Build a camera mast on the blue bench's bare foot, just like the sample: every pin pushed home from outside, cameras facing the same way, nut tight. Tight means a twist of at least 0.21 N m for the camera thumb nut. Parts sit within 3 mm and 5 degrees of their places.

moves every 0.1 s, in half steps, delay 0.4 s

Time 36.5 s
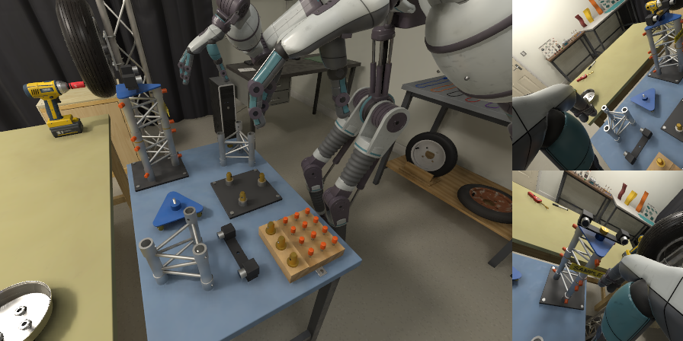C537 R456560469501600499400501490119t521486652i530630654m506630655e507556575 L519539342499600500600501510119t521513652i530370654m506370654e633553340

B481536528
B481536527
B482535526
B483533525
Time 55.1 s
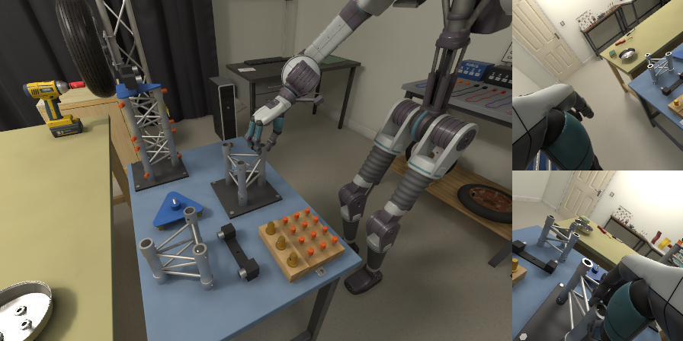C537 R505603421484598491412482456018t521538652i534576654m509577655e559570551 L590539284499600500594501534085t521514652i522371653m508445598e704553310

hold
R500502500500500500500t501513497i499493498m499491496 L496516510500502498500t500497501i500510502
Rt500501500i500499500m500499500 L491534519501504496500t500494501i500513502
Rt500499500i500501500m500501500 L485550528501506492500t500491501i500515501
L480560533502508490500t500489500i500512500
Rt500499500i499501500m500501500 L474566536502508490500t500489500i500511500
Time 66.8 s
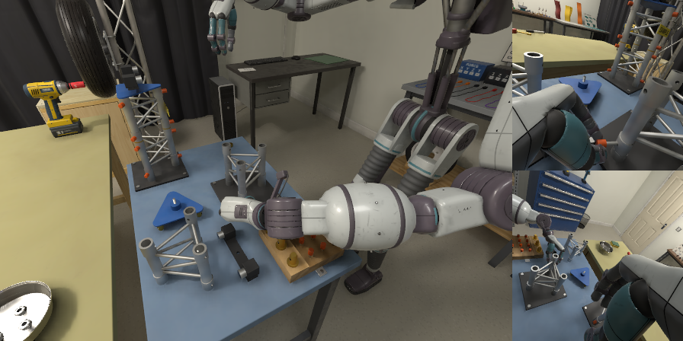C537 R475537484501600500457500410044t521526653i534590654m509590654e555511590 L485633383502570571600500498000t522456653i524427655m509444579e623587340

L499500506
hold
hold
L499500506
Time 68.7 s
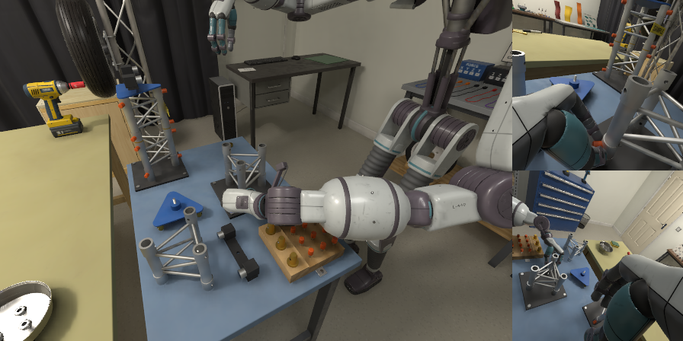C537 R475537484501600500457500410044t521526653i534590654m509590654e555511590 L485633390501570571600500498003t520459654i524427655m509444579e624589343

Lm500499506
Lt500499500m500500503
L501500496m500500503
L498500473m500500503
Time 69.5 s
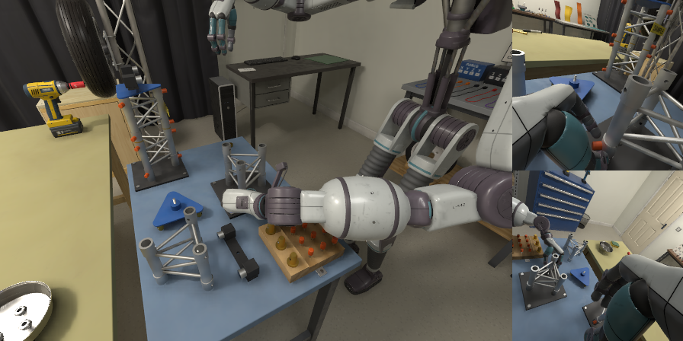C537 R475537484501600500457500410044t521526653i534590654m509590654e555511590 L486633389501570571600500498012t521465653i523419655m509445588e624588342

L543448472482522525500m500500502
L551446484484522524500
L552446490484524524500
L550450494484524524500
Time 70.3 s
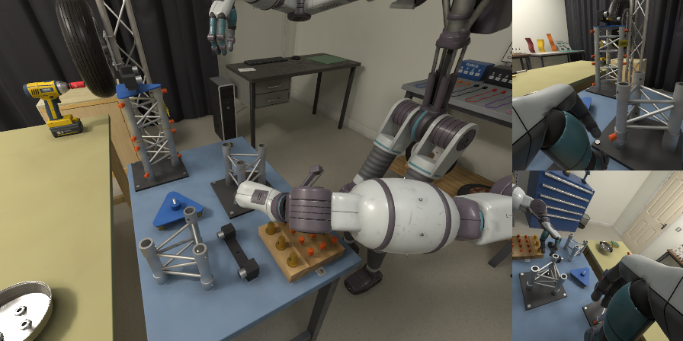C537 R475537484501600500457500410044t521526653i534590654m509590654e555511590 L497619374495583556593524473012t521465653i523419655m509445593e636583328

L536474502486526524500
L534478501488524524500
L532482501488524524500
L528486500488526524500
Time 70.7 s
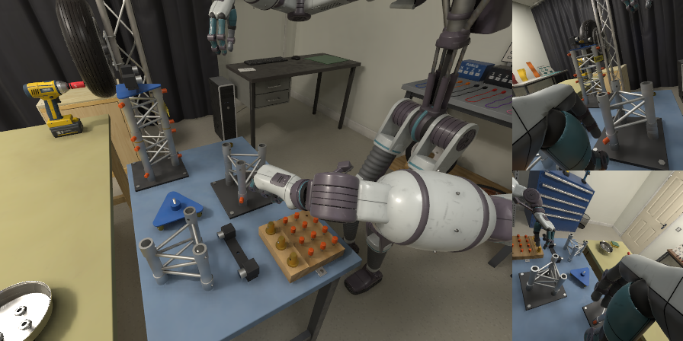C537 R475537484501600500457500410044t521526653i534590654m509590654e555511590 L507610373487587547581537454012t521465653i523419655m509445593e645580323

L526490500488526524500
L524492500488526524500
L524494500488526524500
L522498500488526524500
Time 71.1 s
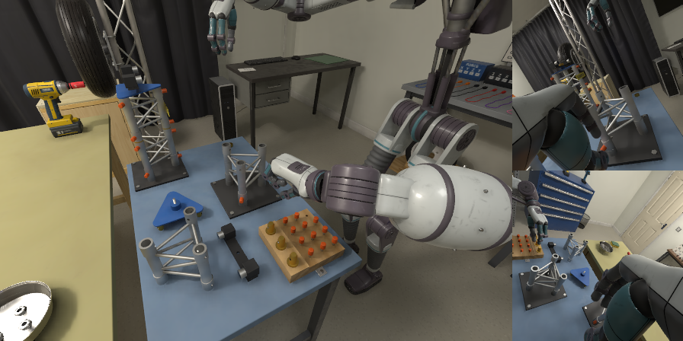C537 R475537484501600500457500410044t521526653i534590654m509590654e555511590 L514605373478589541562545436012t521465653i523419655m509445593e650578319

L522500502486526522500
L520502501486526522500
L518506499488526522500
L516510499488526522500
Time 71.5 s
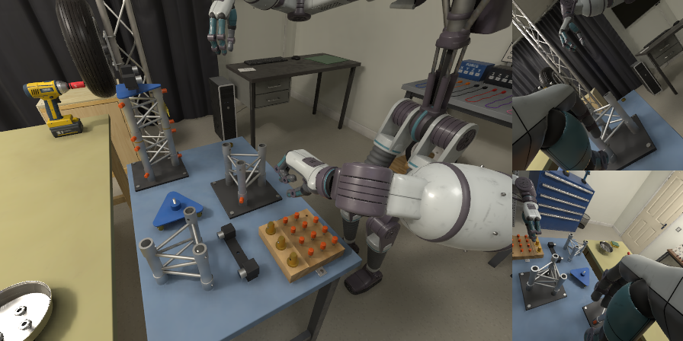C537 R475537484501600500457500410044t521526653i534590654m509590654e555511590 L519603373468587537539548421012t521465653i523419655m509445593e654577318

L514512498486526522500
L514514500486528522500
L512516500486528522500
L512518498484526522500
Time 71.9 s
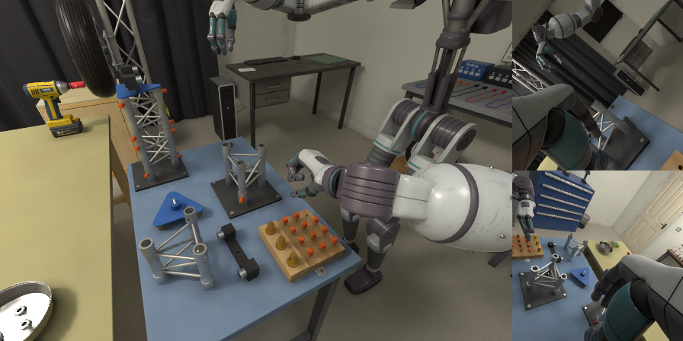C537 R475537484501600500457500410044t521526653i534590654m509590654e555511590 L524604372458584535511543411012t521465653i523419655m509445593e656576317

L511522498484526522500
L511526498485528520500
L509530497485528520500
L507534497484526522500
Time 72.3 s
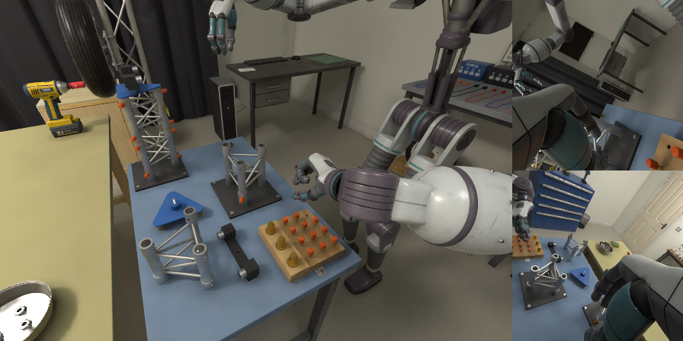C537 R475537484501600500457500410044t521526653i534590654m509590654e555511590 L526607372451579536485533407012t521465653i523419655m509445593e655575316

L506538499485526520500
L506542499485524518500
L504546499485522516500
L502548500490514511500
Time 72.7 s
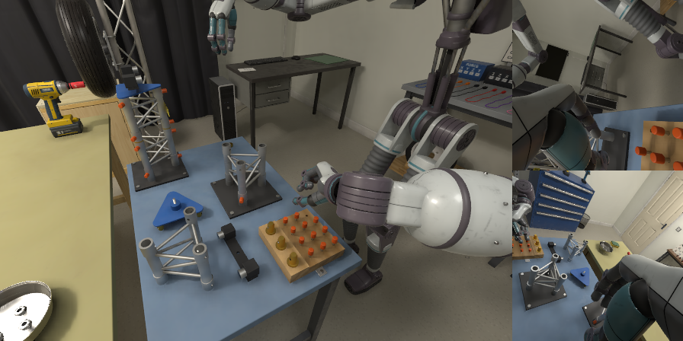C537 R475537484501600500457500410044t521526653i534590654m509590654e555511590 L528612372446575537464520409012t521465653i523419655m509445593e654575315

L500546500495506505500
L500542500
L500534500498500500500
L502520500
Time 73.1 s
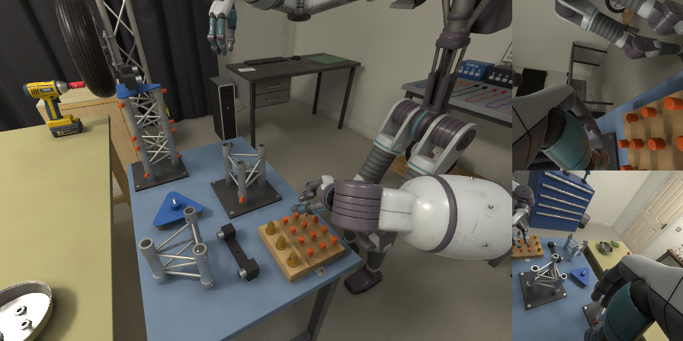C537 R475537484501600500457500410044t521526653i534590654m509590654e555511590 L529622372442571540445502417012t521465653i523419655m509445593e652576316

L502506500
hold
hold
L498500498t500499500i500502500
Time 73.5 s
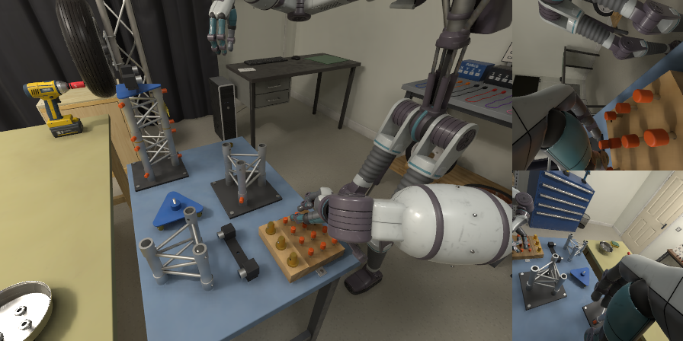C537 R475537484501600500457500410044t521526653i534590654m509590654e555511590 L529631372441570540444500417012t521465653i523419655m509445593e652577318

L494500497t500496500i500505500
hold
Lt500496500i501505500
Lt500497500i501505500
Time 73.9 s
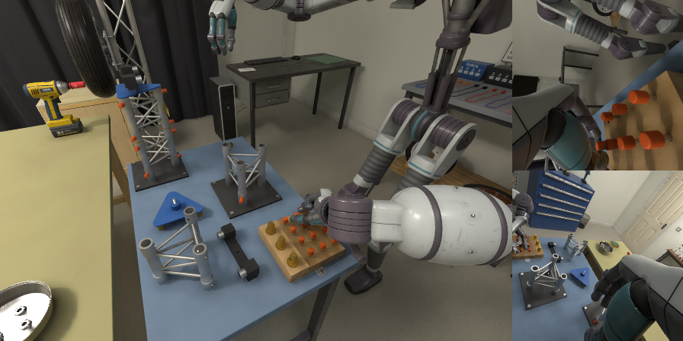C537 R475537484501600500457500410044t521526653i534590654m509590654e555511590 L529631372441571540444500417011t521464653i523420655m509445593e652577318

Lt500497500i501505500
Lt500497500i500505500
Lt500499500i500501500
Lt500496499i500504498m500500498
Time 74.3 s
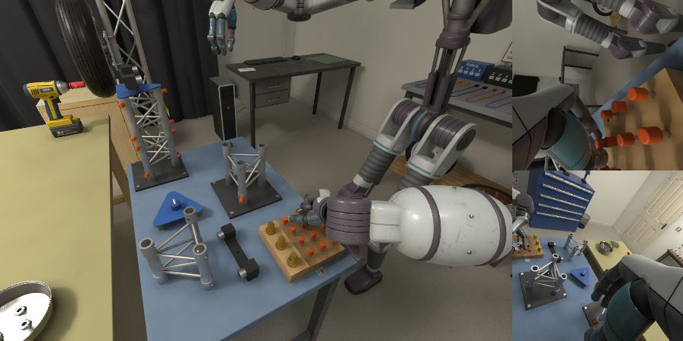C537 R474537484501600500457500410044t521526653i534590654m509590654e555511590 L529631371441571540444500417005t521460653i524425655m509445593e652577318

Lt501493498i502508497m500501496
Lt501492498i502509497
L500496500t501491497i502509497m500500496
L500476500t501492498m500500496
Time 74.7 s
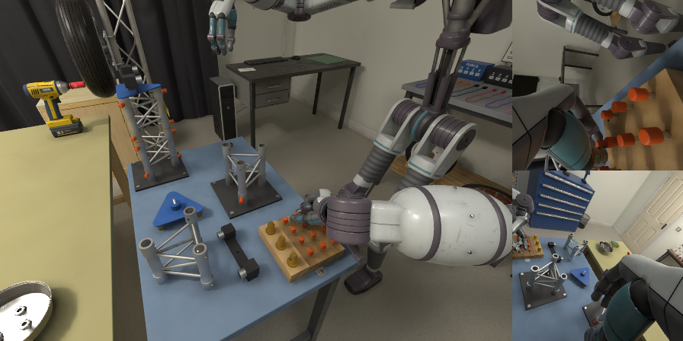C537 R475537484501600500457500410044t521526653i534590654m509590654e555511590 L529631371441571540444500417002t521459653i524427656m509445593e652577318

L500456500500502502500m500500496
L500444500498502502500m500500496
L501446504493504503500
L502460511485508508500m500500496
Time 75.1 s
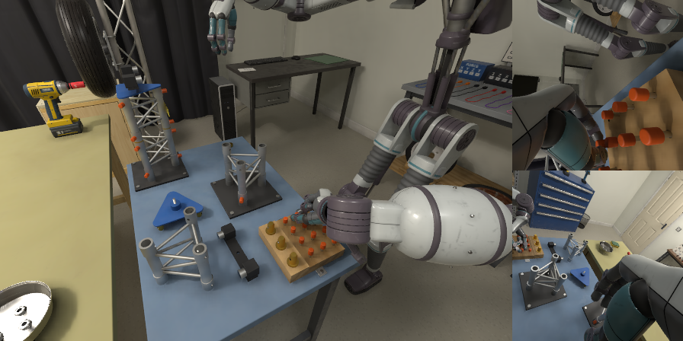C537 R475537484501600500457500410044t521526653i534590654m509590654e555511590 L529630372441571540444500417000t522458653i525428655m509446588e652577318

L501478518476510512500
L500490528473514516500m500500496
L499498532471514518500
L497504534471514518500
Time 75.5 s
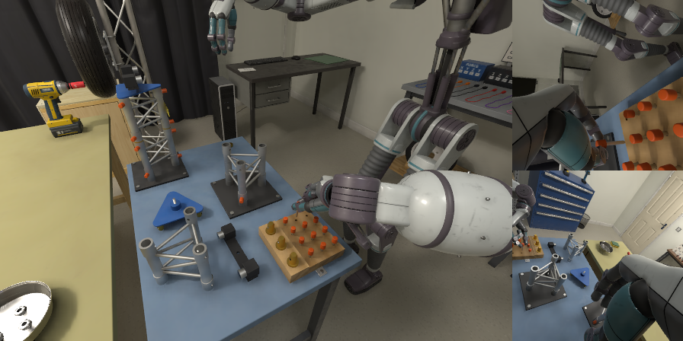C537 R475537484501600500457500410044t521526653i534590654m509590654e555511590 L529619372441571538442495419000t521458653i525429654m509446584e652574314

L494504536471516518500m500498499
L494504539473516518500
L495506542473516518500
L495506544473516518500
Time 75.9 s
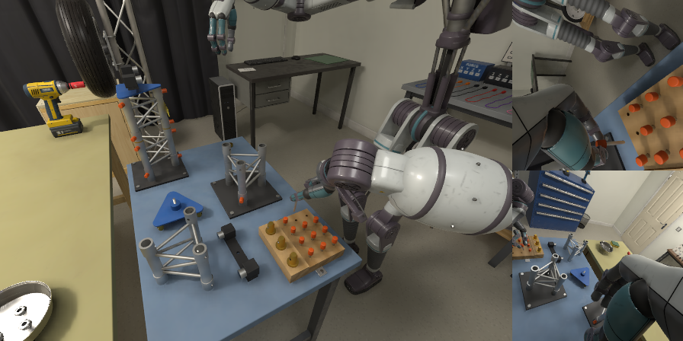C537 R475537484501600500457500410044t521526653i534590654m509590654e555511590 L529617378435571529437471428000t521458653i525429654m509446580e650573312

L495506544473516518500
L497508544473516518500
L497508546473516518500e479520527
L496510548473516518500e479522531
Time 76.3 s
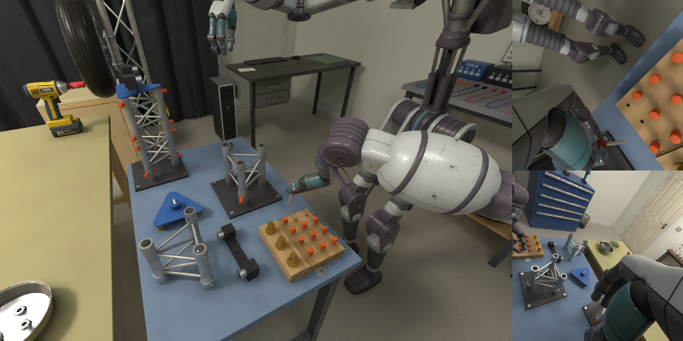C537 R475537484501600500457500410044t521526653i534590654m509590654e555511590 L527618387428566522434446447001t521458653i525429654m509444579e645575315

L498512550473516516500e479520531
L498514550473516518500
L500516551473516518500
L502518551471518516500
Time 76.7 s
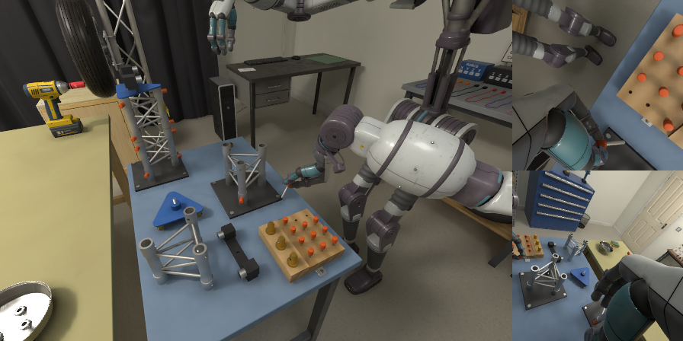C537 R475537484501600500457500410044t521526653i534590654m509590654e555511590 L526620396423560519437430466001t521458653i525429654m509444579e642577318

L502518553471518516500
L503522555473518518500
L503526555473518518500t502492498i500508498
L504526553473516516500e487522541
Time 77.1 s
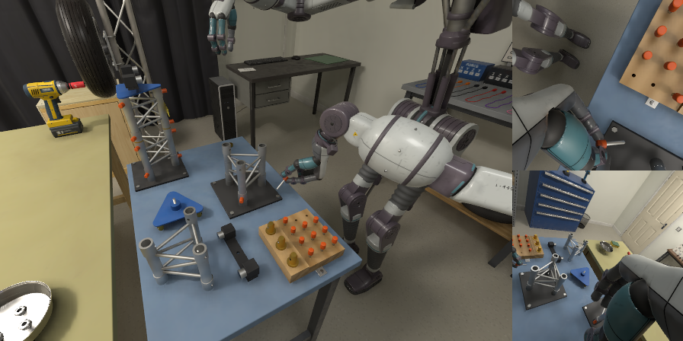C537 R475537484501600500457500410044t521526653i534590654m509590654e555511590 L525623408417553518446416493001t521458653i525429654m509444579e636582326

L504526553473518516500e487522542
L504530551473518516500e486516536
L501528545475516514500e485512532
L497520530480512513500
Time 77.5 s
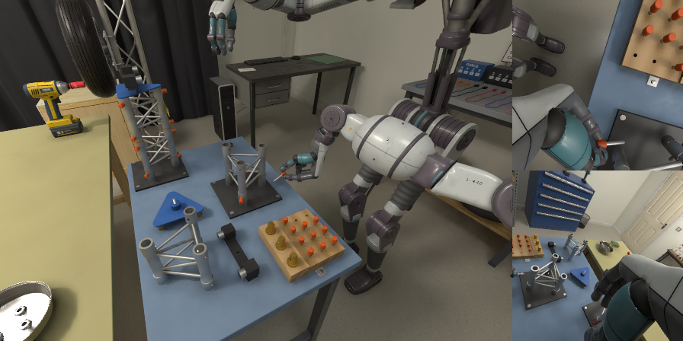C537 R475537484501600500457500410044t521526653i534590654m509590654e555511590 L525628420413545519458411518001t521458653i524429655m509444579e632586334

L492514513484510510500
L480504497491506505500
L476502488
L483502491
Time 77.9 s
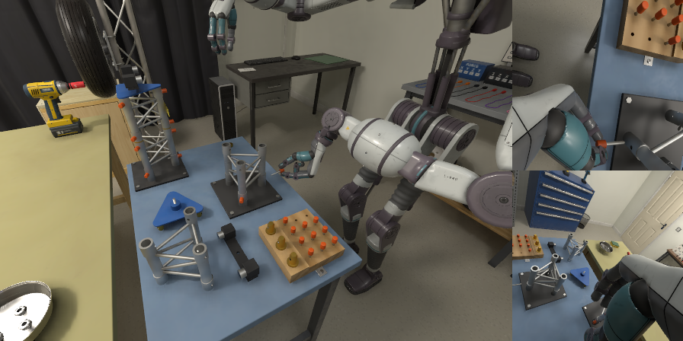C537 R475537484501600500457500410044t521526653i534590654m509590654e555511590 L525634430411539522471413539001t521458653i524429655m509444579e629589341

hold
hold
hold
L502498498
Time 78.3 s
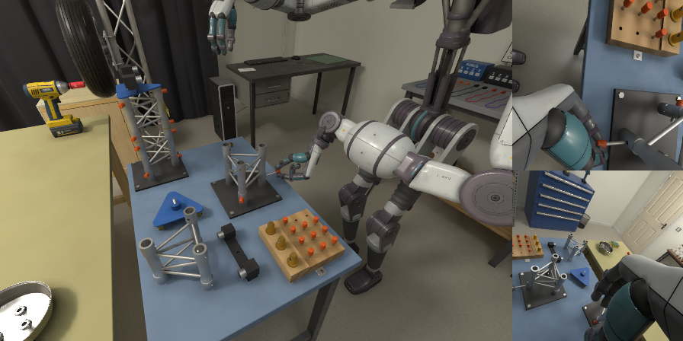C537 R474537484501600500457500410044t521526653i534590654m509590654e555511590 L521634429410538523474414543001t521458653i524429655m509444579e626588341

L502496498500502500500
L500498500
L496500499
L494504501
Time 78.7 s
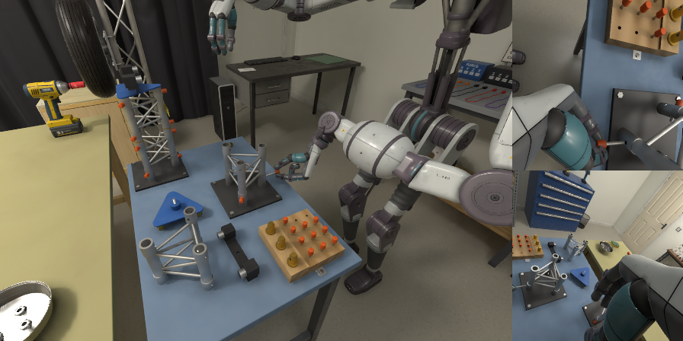C537 R475537484501600500457500410044t521526653i534590654m509590654e555511590 L521634429411538523474414543001t521458653i524429655m509444579e626588341

L494504501
L496502499
L497500495
hold
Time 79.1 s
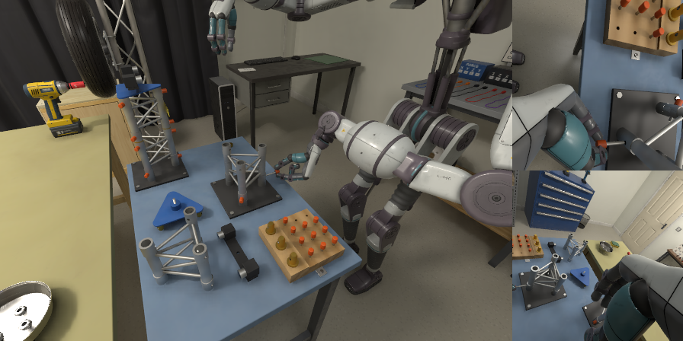C537 R475537484501600500457500410044t521526653i534590654m509590654e555511590 L521634428411538524474414543001t521458653i524429655m509444579e626588340

hold
hold
L486500496
L473500490
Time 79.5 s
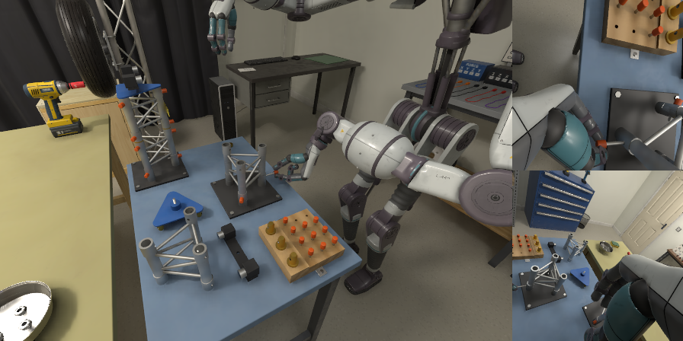C537 R475537484501600500457500410044t521526653i534590654m509590654e555511590 L520634428411538524474414543001t521458653i524429655m509444579e625588340

L466498484
L468500483
L474500486
L481500491
hold
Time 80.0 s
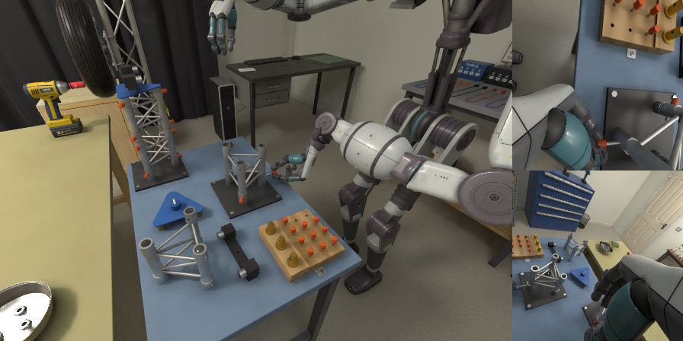C537 R475537484500600500457500410044t521526653i534590654m509590654e555511590 L516634427411538524475414543001t521458653i524429655m509444579e623587339

L494498497500500502500
hold
hold
L490500496
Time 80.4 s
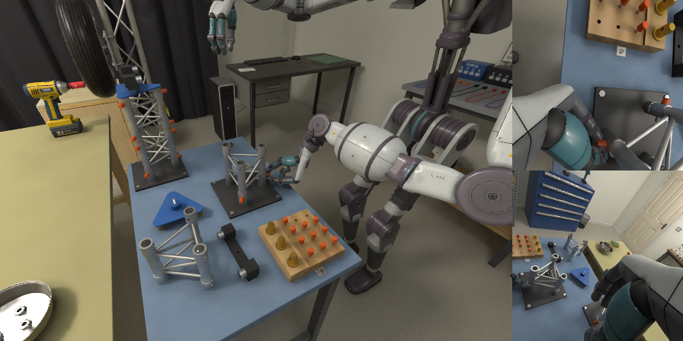C537 R475537484501600500457500410044t521526653i534590654m509590654e555511590 L512634424411538524474414543001t521458653i524429655m509444579e621586339

L488500496
hold
hold
hold
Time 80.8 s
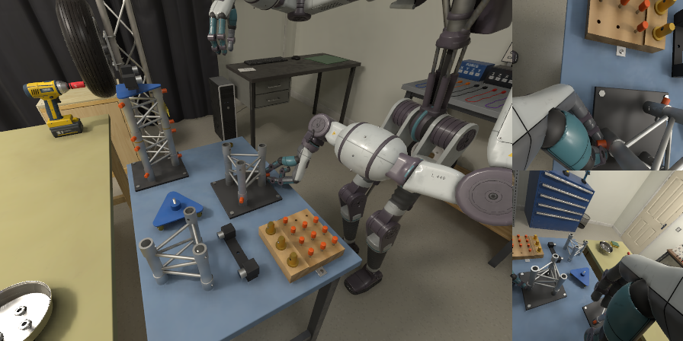C537 R475537484500600500457500410044t521526653i534590654m509590654e555511590 L512634424411538524475414543001t521458653i524428655m509444579e621586339

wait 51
Rt500499501i499501501
Rt500493502i498509502m499492496
Rt500480502i495523502m498474479
Rt501472501i494532500m499465454
Rt501472498i493528497m500476452
Rt500478497i492517496m501490463
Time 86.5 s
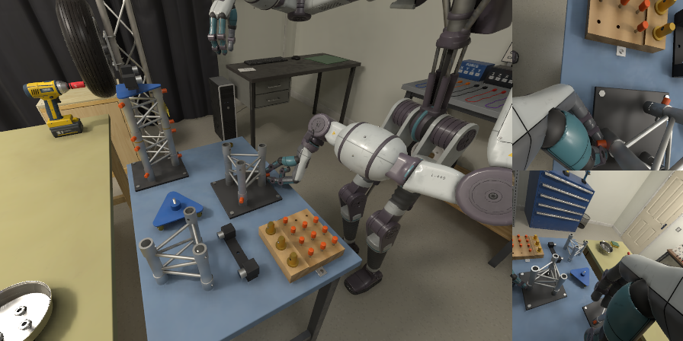C537 R475537484500600500457500410045t521525653i533591655m509590654e555511590 L512634424411538524474414543001t521458653i524429655m509444579e620586339

Rm501498485
Rm501498492
Rm500500496
hold
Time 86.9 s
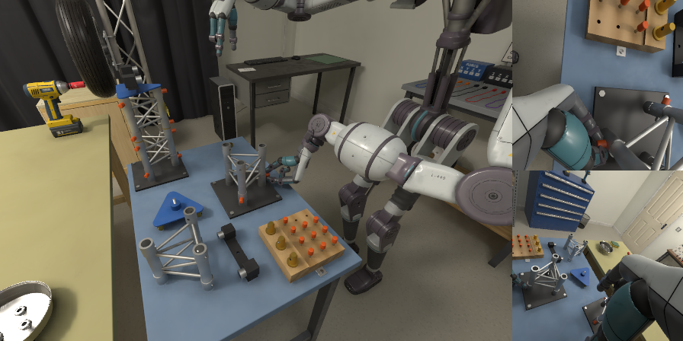C537 R475537484500600500457500410071t522498655i527623655m507556612e555511590 L512634424411538524474414543001t521458653i524429655m509444579e620586339

hold
hold
hold
hold
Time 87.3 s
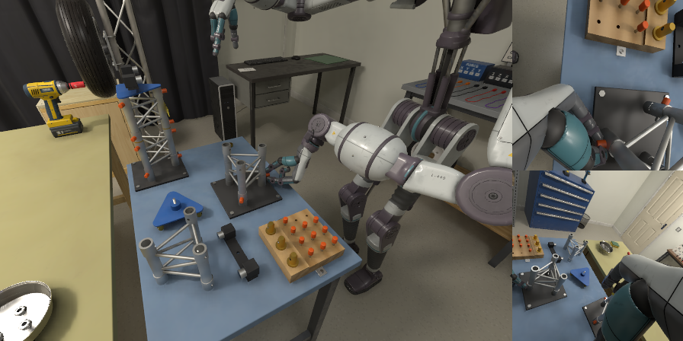C537 R475537484500600500457500410084t521487652i522630653m509554594e555511590 L512634424411538524474414543001t521458653i524429655m509444579e620586339

Rt500508502i500490502 Lt501496499i501505499
Rt500512502i500487502 Lt500499500i500501500
Rt500514501i500486501 Lt500501500i500499500
Rt500512500i500489500
Rt500510500i500489500 Lt500501500i500498500
Rt500509500i500489500
Rt500510500i500489500 L489500494t500504500i499494500
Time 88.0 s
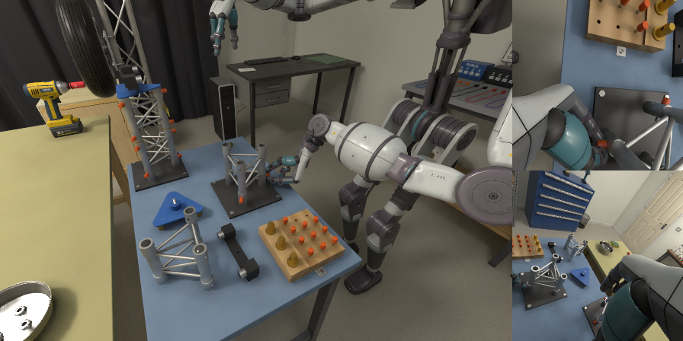C537 R475537484500600500457500410068t521497654i522617655m508555593e555511590 L512634424411538524474414543003t521459653i524428655m509444579e620586339

Rt500511500i500489500 L492500497t501507500i499489500m500502504
Rt500510500i500489500 L511500506i499488500m500501505
Rt500510500i500489500 L534500516502498500500t500502500i498489500m500500507
Rt500509500i501489500 L538496514511490498500t500498500i500498500m500500504
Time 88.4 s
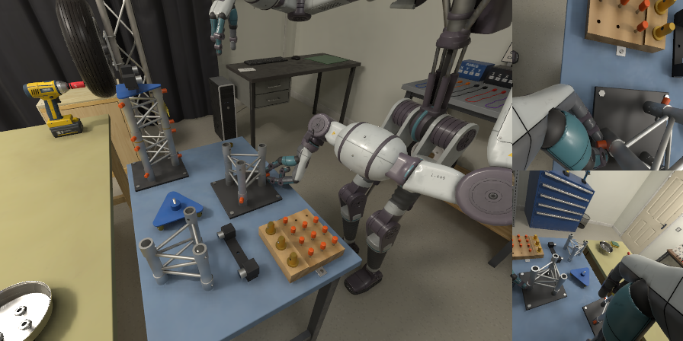C537 R475537484500600500457500410049t521509653i522603655m508555593e555511590 L512634424411538524474413543005t521461653i524428655m509444579e620586339

Rt500509500i501489500 L526490500519480497500i500503500m500503506e535514512
Rt500510500i500494500 L516482486525476496500m500502505e536510504
Rt500510500i500495500 L514478478527476494500m499500506e533506495
Rt500501500 L507472469528476492500m500500503e530500489
